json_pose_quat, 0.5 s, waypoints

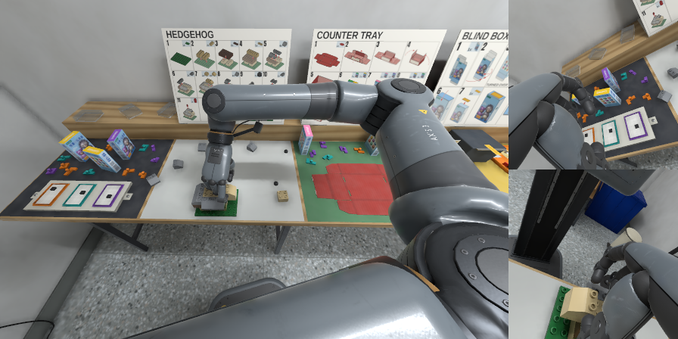R 400 -6 82, -3 -2 -100, -88 48 2, 25, tips 17 17 108, 26 74 109, 6 43 71, -13 40 63. L 399 386 304, 1 -1 -100, -100 -2 -1, 22, tips 18 -20 107, 26 -73 109, 6 -44 75, -13 -40 67. Head -14 51. Camera 125 -19 493, 61 -15 -77, -24 -97 0
{"right": {"position": [0.400, -0.006, 0.082], "rotation": [0.018, 0.511, -0.860, 0.001], "gripper": 0.025, "thumb": [0.017, 0.017, 0.108], "index": [0.026, 0.074, 0.109], "middle": [0.006, 0.043, 0.071], "ring": [-0.013, 0.040, 0.063]}, "left": {"position": [0.399, 0.386, 0.304], "rotation": [0.001, 0.713, -0.701, 0.006], "gripper": 0.022, "thumb": [0.018, -0.020, 0.107], "index": [0.026, -0.073, 0.109], "middle": [0.006, -0.044, 0.075], "ring": [-0.013, -0.040, 0.067]}, "head": [-0.246, 0.884]}

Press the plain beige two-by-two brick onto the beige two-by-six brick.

{"right": {"position": [0.389, -0.074, 0.110], "rotation": [0.013, 0.529, -0.848, -0.001], "index": [0.026, 0.075, 0.109], "middle": [0.006, 0.044, 0.075], "ring": [-0.013, 0.040, 0.066]}, "left": {"index": [0.026, -0.072, 0.109], "middle": [0.006, -0.044, 0.074]}}
